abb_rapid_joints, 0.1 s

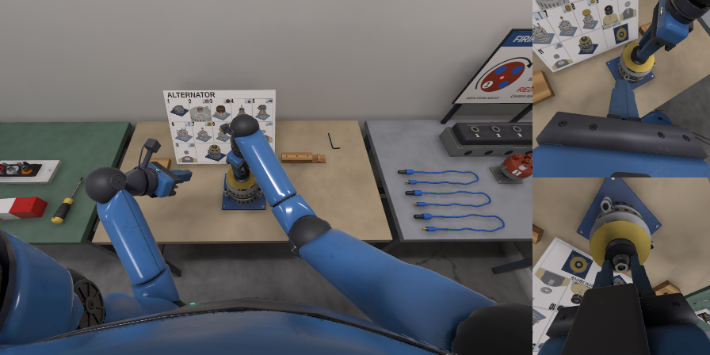R joints -34 35 72 3 -98 159, 560 127 166, 10 14 -99, -83 56 -1, 32. L joints 29 -3 136 39 -104 139, 456 264 267, 59 -38 -71, -53 -85 0, 0. Torso joints 787. Base. Camera 99 5 849, 53 4 -84, 8 -100 0
T_ROB_R: MoveAbsJ [-34.3,35.4,72.1,3.3,-98.2,159.3], vmax, fine, tool0;
T_ROB_R: g_MoveTo 32.0;
T_ROB_L: MoveAbsJ [28.5,-2.8,135.7,39.3,-103.5,139.2], vmax, fine, tool0;
T_ROB_L: g_MoveTo 0.0;
Set_torso [786.6];
Set_base [0.0,0.0,0.0];

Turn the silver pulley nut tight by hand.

T_ROB_R: MoveAbsJ [-35.3,40.4,63.9,0.7,-101.6,159.7], vmax, fine, tool0;
T_ROB_L: g_MoveTo 0.2;
Set_base [0.1,0.0,0.0];
